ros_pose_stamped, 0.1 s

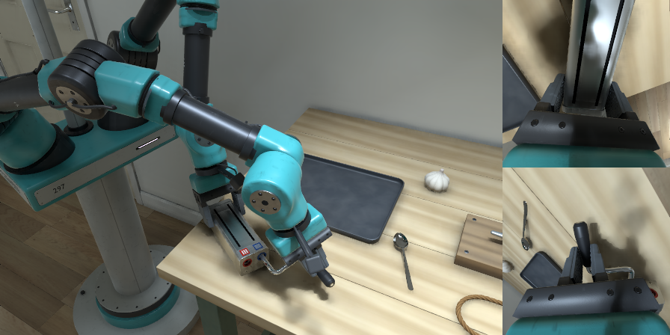R 858 26 862, 30 22 -93, -30 -90 -31, 17. L 616 22 839, 33 -11 -94, -31 -95 0, 65. Camera 1165 -392 1455, -59 55 -59, 71 70 -7
right_pose: {position: {x: 0.8584, y: 0.0259, z: 0.8624}, orientation: {x: -0.967, y: 0.172, z: -0.129, w: 0.139}}
right_gripper: {position: 0.0167}
left_pose: {position: {x: 0.6161, y: 0.0222, z: 0.8390}, orientation: {x: 0.972, y: -0.155, z: 0.174, w: 0.028}}
left_gripper: {position: 0.0648}

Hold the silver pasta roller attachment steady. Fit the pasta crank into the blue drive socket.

right_pose: {position: {x: 0.8550, y: 0.0269, z: 0.8624}, orientation: {x: -0.967, y: 0.172, z: -0.128, w: 0.139}}
right_gripper: {position: 0.0000}
left_pose: {position: {x: 0.6163, y: 0.0224, z: 0.8388}, orientation: {x: 0.972, y: -0.155, z: 0.174, w: 0.027}}
left_gripper: {position: 0.0549}
